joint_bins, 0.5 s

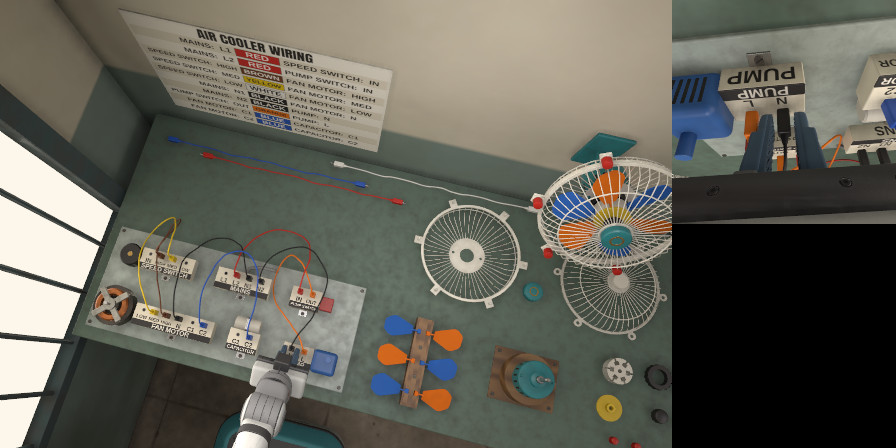R joints 1 -5 139 1 14 -1, 475 -9 58, 54 -1 -84, 2 100 0, 18. Torso joints 353. Base. Camera 467 -116 1255, 26 6 -96, 24 -97 0

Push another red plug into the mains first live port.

123 95 117 107 166 106 50 128 128 128 128
